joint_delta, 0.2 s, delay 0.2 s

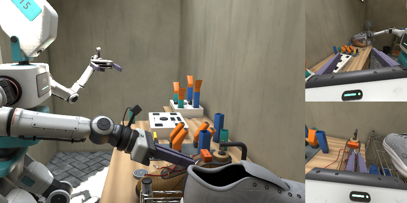R joints 104 80 -116 89 -134 17 50, 653 -543 126, 92 -8 -39, -8 -100 2, 10. L joints 34 50 18 101 -58 89 -31, 439 274 323, 32 -94 -15, -94 -33 7, 128. Torso joints 214. Base. Camera 445 -1091 431, 18 96 -22, 98 -18 1

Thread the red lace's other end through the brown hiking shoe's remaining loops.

R565475463490601571441506 L497499502500500500498500 T501 B500500500
